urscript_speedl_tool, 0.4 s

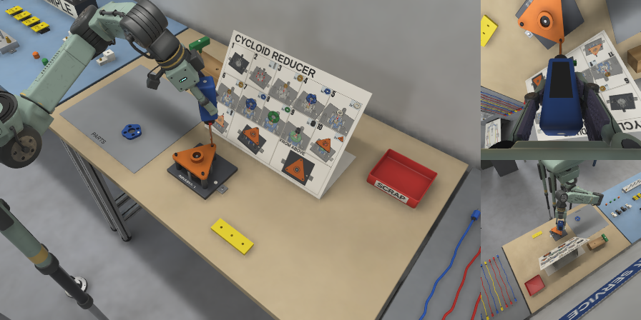R -85 606 687, 43 90 10, -21 -1 98, 41. Base. Camera 831, -1 77 64, 100 2 0

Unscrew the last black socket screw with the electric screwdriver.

speedl(in_tool([0.003, -0.001, 0.010, 0.00, 0.00, 0.00]), a=5)
rq_move(187)
set_base([0.000, 0.000, 0.000])
